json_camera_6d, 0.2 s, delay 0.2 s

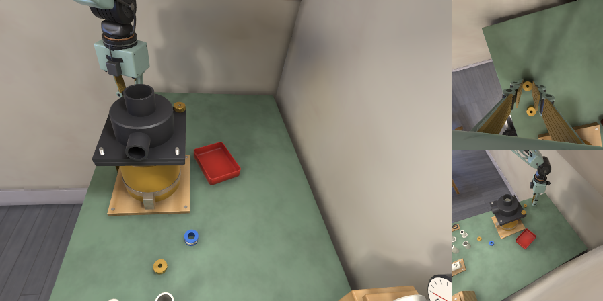R -312 -129 876, -9 71 70, 95 27 -15, 26. Camera 581, 9 -71 -70
{"arm": {"position": [-0.312, -0.129, 0.876], "rotation": [0.290, -0.655, 0.698, 0.953, 0.267, -0.146], "gripper": 0.026}}

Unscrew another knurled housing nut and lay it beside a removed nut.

{"arm": {"position": [-0.313, -0.127, 0.877], "rotation": [0.289, -0.654, 0.699, 0.953, 0.266, -0.144], "gripper": 0.044}}
